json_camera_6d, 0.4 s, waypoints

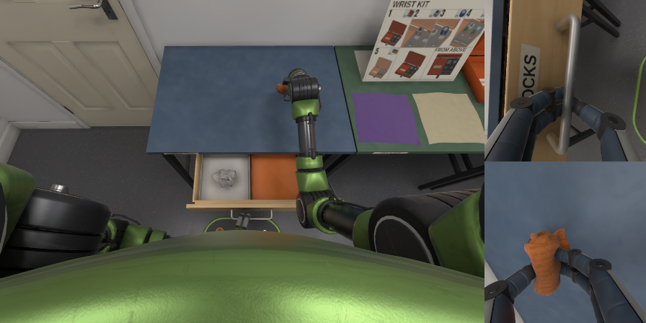R 186 -268 845, -2 4 100, -14 99 -4, 12, tips 0 -34 144, 12 -6 143, -12 -4 144. L 16 220 846, 26 -54 80, 1 83 56, 0, tips 0 5 143, 12 -2 143, -12 2 142. Base. Head 0 69. Camera 895, 0 -36 -93
{"right": {"position": [0.186, -0.268, 0.845], "rotation": [0.990, 0.138, 0.011, -0.137, 0.990, -0.045], "gripper": 0.012, "thumb": [0.000, -0.034, 0.144], "index": [0.012, -0.006, 0.143], "middle": [-0.012, -0.004, 0.144]}, "left": {"position": [0.016, 0.220, 0.846], "rotation": [0.966, 0.140, -0.217, 0.006, 0.829, 0.559], "gripper": 0.000, "thumb": [0.000, 0.005, 0.143], "index": [0.012, -0.002, 0.143], "middle": [-0.012, 0.002, 0.142]}, "base": [0.000, 0.000, 0.000], "head": [0.000, 1.199]}

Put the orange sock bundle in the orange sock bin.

{"right": {"position": [0.159, -0.121, 0.765], "rotation": [0.970, 0.183, 0.161, -0.209, 0.965, 0.161], "gripper": 0.000, "thumb": [0.000, -0.001, 0.132], "index": [0.012, -0.024, 0.132], "middle": [-0.012, -0.025, 0.131]}, "left": {"position": [0.016, 0.220, 0.842], "rotation": [0.966, 0.141, -0.215, 0.003, 0.831, 0.556], "gripper": 0.000, "thumb": [0.000, -0.022, 0.125], "index": [0.012, 0.012, 0.134], "middle": [-0.012, 0.016, 0.133]}, "base": [0.000, 0.000, 0.000], "head": [0.000, 1.199]}
